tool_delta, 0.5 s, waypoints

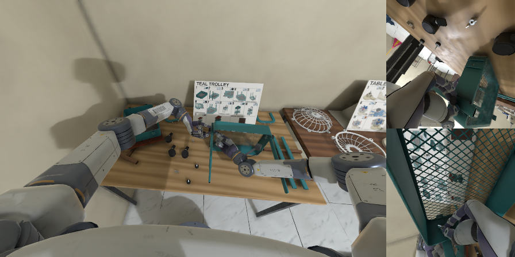R 122 534 425, -79 -44 43, 11 59 80, 0, tips 19 40 124, 20 53 126, 6 45 63, -10 43 56, -22 42 50. L 79 520 436, 99 0 -13, 11 -61 79, 16, tips 15 -29 125, 24 -60 126, 7 -59 125, -10 -40 66, -21 -39 60. Base. Head 5 49. Camera 679, 0 76 65, 100 0 0

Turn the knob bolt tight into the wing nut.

R500500501500500500500t502516494i500483493m500500499r500500500l500500500 L500500500500500500484t501489498i499506498m500504499r500500495l501499495 B500500500 E500500
